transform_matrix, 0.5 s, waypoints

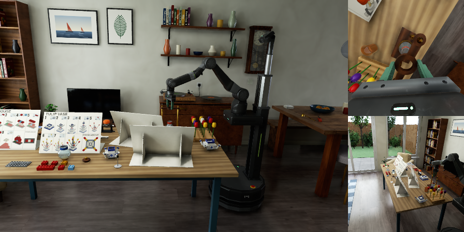R 717 41 239, 0 0 -100, 49 -87 0, 59. Base. Camera 866 2088 732, -9 -96 -27, -100 8 3
matrix: 0.871 0.492 0.001 0.717 0.492 -0.871 -0.004 0.041 -0.001 0.004 -1.000 0.239; gripper: 0.059
base: 0.000 0.000 0.000

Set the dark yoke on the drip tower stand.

matrix: 0.871 0.492 0.001 0.716 0.492 -0.871 -0.004 0.041 -0.001 0.004 -1.000 0.185; gripper: 0.049
